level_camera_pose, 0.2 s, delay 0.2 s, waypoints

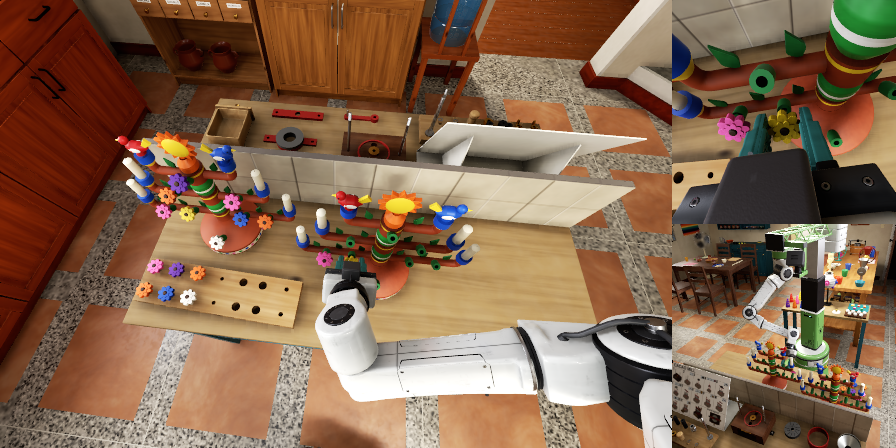R 33 587 200, 8 70 71, 99 -1 -11, 34. Base. Head 20 63. Camera 720, 0 89 45, 100 0 0
R508647300508570571599499489034 B500500500 E500500

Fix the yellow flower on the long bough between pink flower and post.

R508649302508571570599500489029 E502497
